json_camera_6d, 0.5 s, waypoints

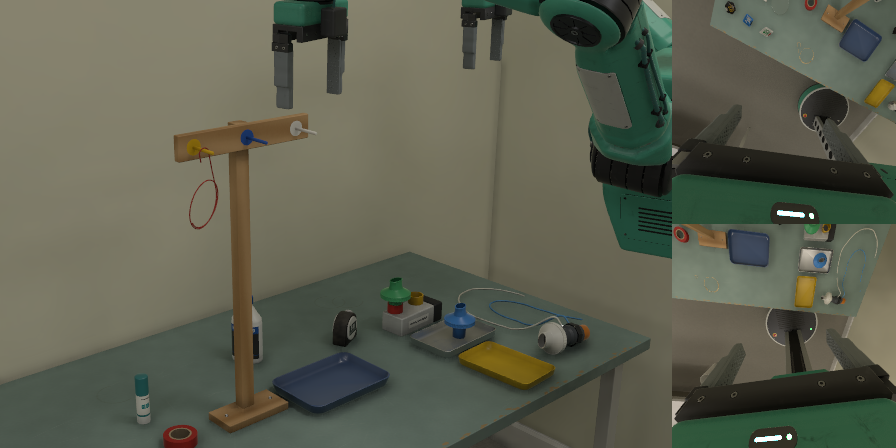R 266 -300 1710, 0 95 32, 53 -27 81, 110. L -34 -177 1264, -2 94 33, 53 -27 81, 110. Camera 924, 1 -95 -32
{"right": {"position": [0.266, -0.300, 1.710], "rotation": [-0.851, -0.170, 0.497, 0.525, -0.268, 0.808], "gripper": 0.110}, "left": {"position": [-0.034, -0.177, 1.264], "rotation": [-0.849, -0.193, 0.492, 0.527, -0.270, 0.806], "gripper": 0.110}}

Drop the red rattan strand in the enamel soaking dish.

{"right": {"position": [0.266, -0.300, 1.710], "rotation": [-0.851, -0.171, 0.497, 0.525, -0.267, 0.808], "gripper": 0.110}, "left": {"position": [-0.045, -0.130, 1.335], "rotation": [-0.781, -0.484, 0.394, 0.559, -0.261, 0.787], "gripper": 0.086}}
